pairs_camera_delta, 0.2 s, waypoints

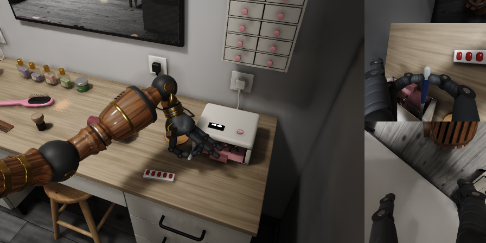R 44 688 377, 1 75 66, -41 -60 69, 126, tips 0 -75 145, 23 74 147, 0 74 147, -23 74 147. L 31 111 849, 36 90 27, -87 22 43, 6, tips 0 15 129, 23 -90 140, 0 -9 130, -23 -90 140. Camera 1492, 0 -75 -66

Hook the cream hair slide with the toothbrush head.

R: position x=+0 y=+0 z=+0 rotation rx=+0.0 ry=+0.0 rz=+0.0 | L: position x=+2 y=-2 z=+7 rotation rx=-4.5 ry=+0.3 rz=+2.0 grip=-6 thumb thumb_x=+0 thumb_y=-15 thumb_z=-11 index index_x=+0 index_y=+0 index_z=+1 middle middle_x=+0 middle_y=+22 middle_z=-14 ring ring_x=+0 ring_y=+0 ring_z=+1
